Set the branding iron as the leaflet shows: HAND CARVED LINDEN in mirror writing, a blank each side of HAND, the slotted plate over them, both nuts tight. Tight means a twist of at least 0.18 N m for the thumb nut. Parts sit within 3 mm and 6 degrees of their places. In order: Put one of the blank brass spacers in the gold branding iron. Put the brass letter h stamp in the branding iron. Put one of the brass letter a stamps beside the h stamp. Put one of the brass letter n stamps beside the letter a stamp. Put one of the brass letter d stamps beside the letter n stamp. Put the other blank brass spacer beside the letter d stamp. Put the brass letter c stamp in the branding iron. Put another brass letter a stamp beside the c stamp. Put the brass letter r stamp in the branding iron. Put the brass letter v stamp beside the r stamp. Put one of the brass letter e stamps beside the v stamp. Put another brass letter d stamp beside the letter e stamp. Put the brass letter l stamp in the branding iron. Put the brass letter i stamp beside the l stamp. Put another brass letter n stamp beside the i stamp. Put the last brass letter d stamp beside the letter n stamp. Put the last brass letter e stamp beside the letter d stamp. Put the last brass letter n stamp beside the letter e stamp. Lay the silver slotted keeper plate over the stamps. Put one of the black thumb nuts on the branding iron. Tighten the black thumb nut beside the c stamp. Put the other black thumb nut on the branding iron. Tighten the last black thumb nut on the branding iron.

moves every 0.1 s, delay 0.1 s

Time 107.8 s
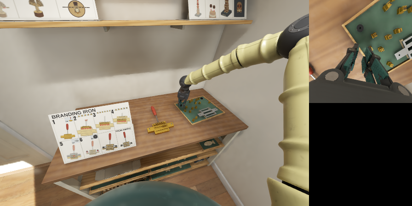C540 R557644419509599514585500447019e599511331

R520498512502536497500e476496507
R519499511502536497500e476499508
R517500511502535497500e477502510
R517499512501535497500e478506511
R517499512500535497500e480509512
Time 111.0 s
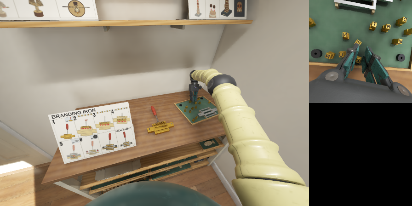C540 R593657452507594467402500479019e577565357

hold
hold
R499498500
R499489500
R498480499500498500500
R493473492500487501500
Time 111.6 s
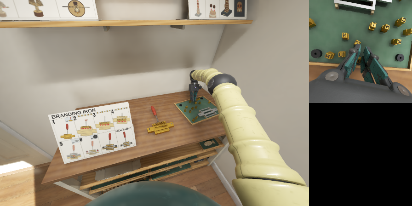C540 R592655452507594467402500479012e577563357

R486472483500475501500e499442489
R480477478499467501500e496439485
R477486476499464501500e493446485
R477493478499464501500e493454485
R479495480499464501500e495460485
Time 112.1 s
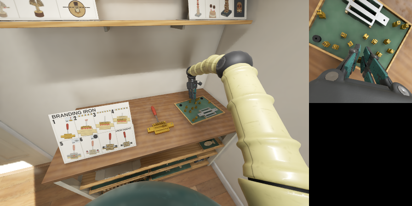C540 R585644444520594473422499437012e575537351

R480496481498464501500e496466486
R480496482498465500500e497470486
R479497484499465500500e498472486
R480498485499464501500e500474486
R480498485498464501500e502477486
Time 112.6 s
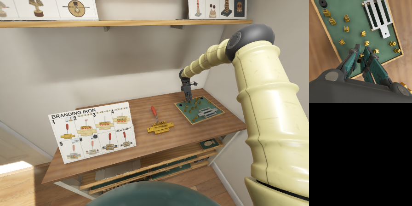C540 R574642433533594490480497402012e573518343

R480499485498464500500e504480487
R480499486498464499500e505481487
R479499486499464500500e506482487
R478499485499464500500e507483487
R478499485499465499500e509485488
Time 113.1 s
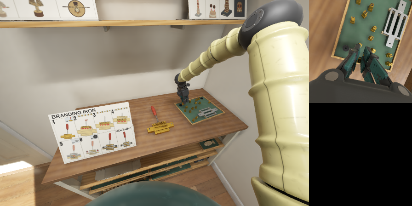C540 R563642426533594511547494412012e574506336

R478499485499464499500e511487488
R478500484499464499500e513489488
R478500483499464499500
R477499482499464499500
R477500482499464499500e519495490
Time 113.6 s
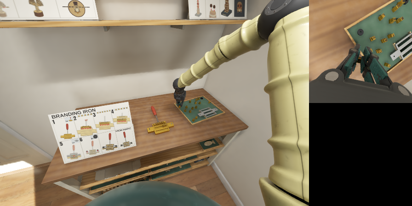C540 R551642417522593529592491461012e579499330

R477500481499464499500e524498491
R477500480499464499500e524500492
R478500480500464499500e525501493
R477500479500464499500e528505494
R477501477500464499500e530508494
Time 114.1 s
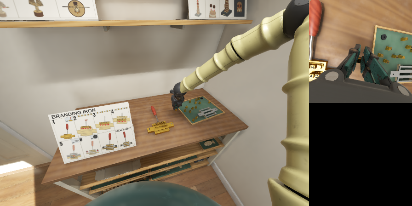C540 R538642407501593536595488528012e589498325

R478501476500464500500e532512495
R479501475500464500500e535516496
R477501475501464500500e537521498
R477502473501464500500e537526500
R477501472500464500500e537530501
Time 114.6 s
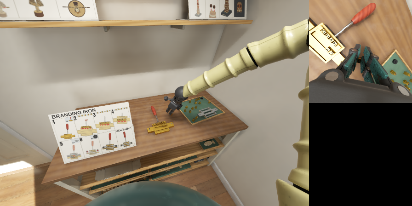C540 R526642394479593531556485582012e605504323

R476502471500463500500e535534502
R475502469501464500500e530536504
R474503467501465500500e523535507
R476505470500470500500
R479508475500476501500
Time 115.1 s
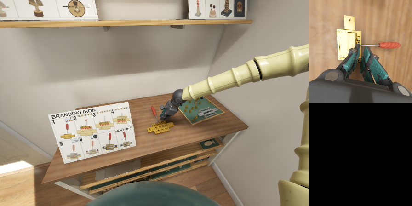C540 R513643377465593514492482598012e620520324

R487511485500486501500
R496512495
R500508499
hold
hold
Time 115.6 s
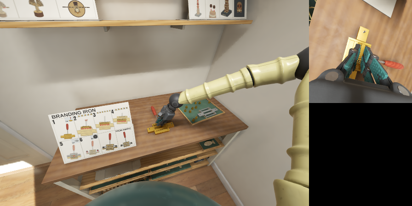C540 R507648370462592506470482594012e621527328

hold
hold
hold
hold
R500504500499500499500
R500509501
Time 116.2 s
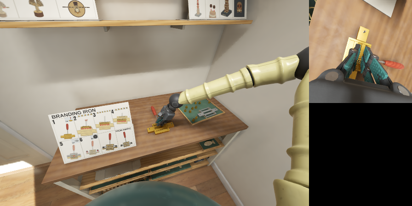C540 R507648370462592506470482594012e621527328

R499511501
R499510501e499507504
R500508500
R501508500
R502505499
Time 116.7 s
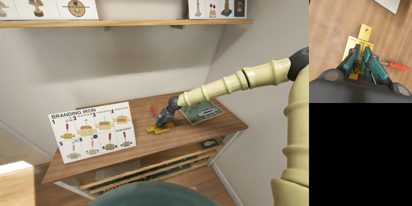C540 R507653371463593505470483594012e620530330

R502502498499500500500
R502501501495500498500
R501503503490500496500
R500504504489500496500
R500504503491500497500
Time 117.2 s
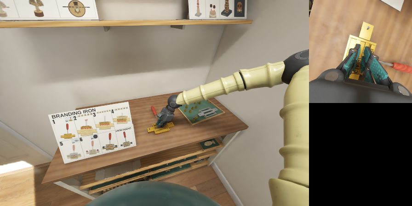C540 R508655371466594496470493595012e620533332

R501502502495500498500
R501500501
R501500500500500500500
hold
hold
